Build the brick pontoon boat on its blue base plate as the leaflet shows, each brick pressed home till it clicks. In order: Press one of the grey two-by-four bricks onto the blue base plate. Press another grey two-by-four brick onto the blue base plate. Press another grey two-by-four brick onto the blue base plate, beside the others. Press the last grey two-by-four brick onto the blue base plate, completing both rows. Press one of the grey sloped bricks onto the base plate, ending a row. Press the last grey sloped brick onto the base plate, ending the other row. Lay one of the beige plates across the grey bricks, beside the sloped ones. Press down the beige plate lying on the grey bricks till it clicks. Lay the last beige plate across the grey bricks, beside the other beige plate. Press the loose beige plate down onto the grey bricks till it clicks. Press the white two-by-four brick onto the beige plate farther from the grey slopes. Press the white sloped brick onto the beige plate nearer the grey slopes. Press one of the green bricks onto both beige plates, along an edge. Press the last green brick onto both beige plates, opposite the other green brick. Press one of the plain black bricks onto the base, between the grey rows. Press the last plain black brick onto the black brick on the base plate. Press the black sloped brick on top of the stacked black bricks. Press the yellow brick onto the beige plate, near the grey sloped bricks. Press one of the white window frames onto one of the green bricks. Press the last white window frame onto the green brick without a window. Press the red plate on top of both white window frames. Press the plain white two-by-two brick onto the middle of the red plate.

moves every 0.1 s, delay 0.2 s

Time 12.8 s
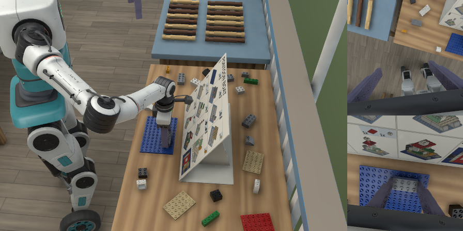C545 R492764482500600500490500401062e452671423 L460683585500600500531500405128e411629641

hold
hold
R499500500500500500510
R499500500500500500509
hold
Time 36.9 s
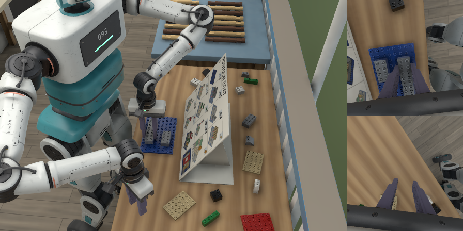C545 R471750399500600500435500576039e403670370 L475762484500600500400500509030e524664532

L501515500
L501515500500500500500
L501512500
L501507500
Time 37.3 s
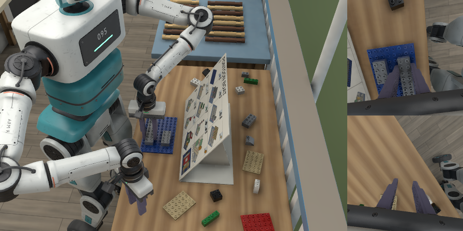C545 R471750399500600500435500576039e403670370 L475764484500600500400500510030e524665532

L501501500
L501500500
hold
hold
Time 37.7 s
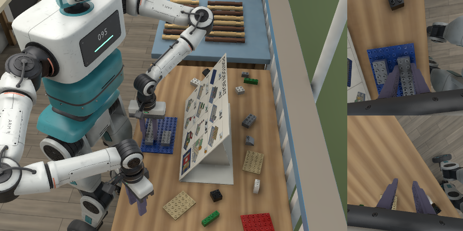C545 R471750399500600500435500576039e403671370 L476764484500600500400500510030e524665532

hold
L499500500500500500510
L499500500500500500509
hold
L500500500
hold
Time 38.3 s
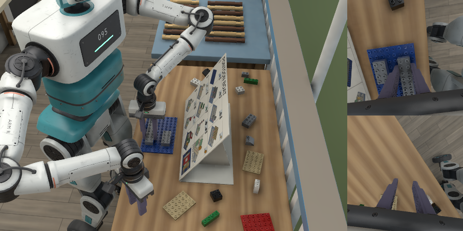C545 R471750399500600500435500576039e403670370 L475764484500600500400500510030e524665532

hold
L500498500
L500490500
L501480500
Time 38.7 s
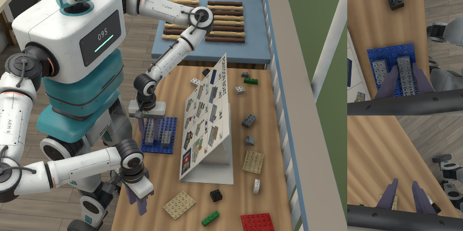C545 R471750399500600500435500576039e403670370 L475764484500600500400500510039e524665532

L506469499
L511460496500501500503e505469509
L516455496501503500500
L519453498501504500504
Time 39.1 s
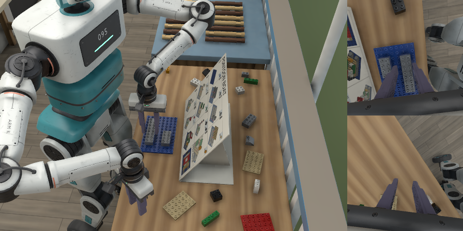C545 R471750399500600500435500576039e403670370 L477753483500600500400500510039e525660534

L523453499501504500500
L526454501501504500500
L529455503501505500500
L531456504501505500503
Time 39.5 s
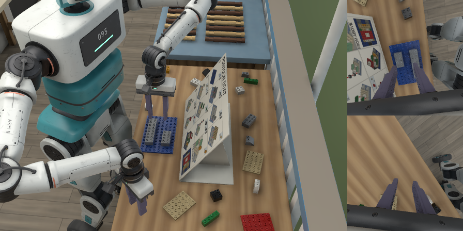C545 R471750399500600500435500576039e403670370 L486732482500600500401500516043e526646541

L531457504502504500500e497479521
L532458504502504500500e496481518
L532458505501505500500e495483517
L532458505501505499503
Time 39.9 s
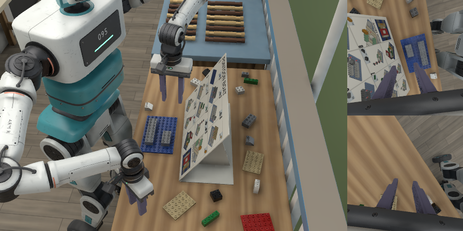C545 R471750399500600500435500576039e403670370 L500712484500600502403500523046e525636552

L533458504501505499500
L534459504501504499500
L537462505501504499500
L540467506502505499500
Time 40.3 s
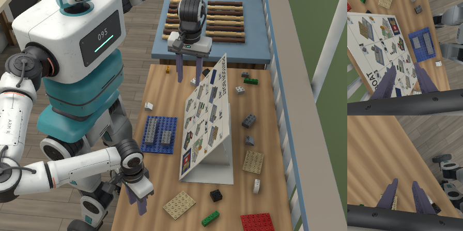C545 R471750399500600500435500576039e403671370 L514693486500600503405500530049e523629559

L544475507502505499500e497492500
L548484508501504499500
L551498510501504499500
L550511511501505499500
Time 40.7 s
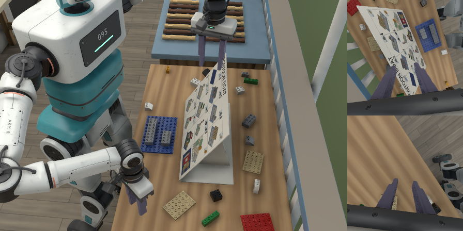C545 R471750399500600500435500576039e403670370 L533680489501600504407499537049e522626560

L548522511501505499500
L544530510501504498500
L538537509501504498500e504515499
L533543509500505498500
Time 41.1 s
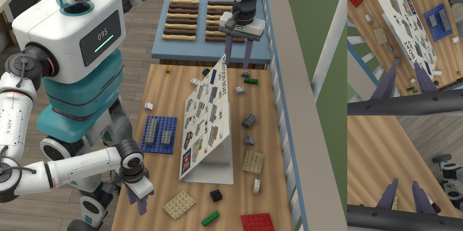C545 R471750399500600500435500576039e403670370 L554685494501600505410499543049e524630558

L527547509500505498500
L521550508500505499500
L517552508500505499500
L514553508500504499500e503521501
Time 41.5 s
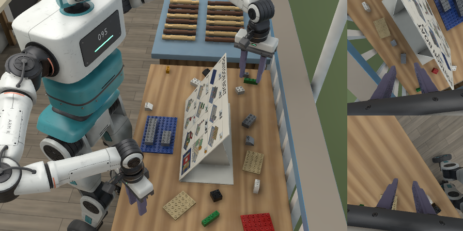C545 R471750399500600500435500576039e403670370 L567704498502600506413499550049e526638558

L511552508500504499500
L509552507500505499500
L508552509500505499500
L506551509500505499500
